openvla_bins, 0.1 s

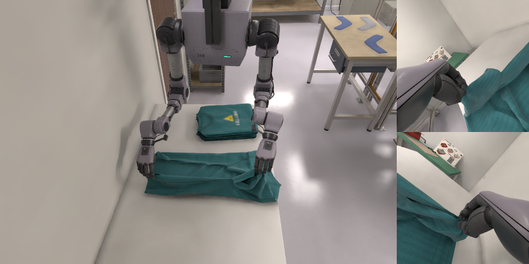R -222 201 1242, 5 90 43, -8 44 -90, 0, tips 16 44 122, 21 59 126, 5 58 126, -11 52 123, -29 51 109. L 264 163 1140, -4 89 46, 40 -41 82, 0, tips 13 -47 120, 21 -55 125, 5 -56 125, -11 -51 122, -29 -52 109. Base. Camera 1868, -6 -74 -67

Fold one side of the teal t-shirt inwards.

129 126 134 126 127 127 0 128 128 128 128 128 128 128 128 128 128 128 128 128 128 128 129 125 141 127 128 130 0 128 128 128 128 128 128 128 128 128 128 128 128 128 128 128 128 128 128
